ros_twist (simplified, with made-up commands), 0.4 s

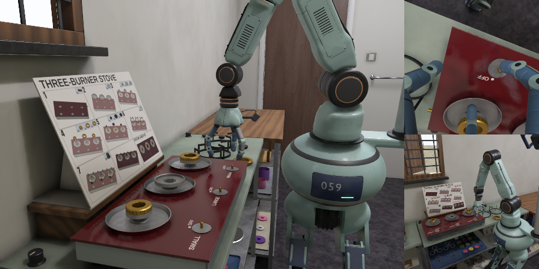R 57 -342 114, 2 0 -100, 98 -18 2, 92, tips 0 -54 147, 47 27 147, -47 27 146. Base. Camera 1058 -166 408, -94 -25 -23, -26 97 0

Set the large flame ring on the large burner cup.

twist: {linear: {x: -0.238, y: 0.029, z: -0.019}, angular: {x: -0.01, y: 0.02, z: 0.00}}
gripper: {position: 0.093}
thumb: {thumb_x: 0.000, thumb_y: 0.000, thumb_z: 0.000}
index: {index_x: 0.000, index_y: 0.000, index_z: 0.000}
middle: {middle_x: 0.000, middle_y: 0.000, middle_z: 0.000}
cmd_vel: {linear: {x: 0.000, y: 0.000}, angular: {z: 0.000}}
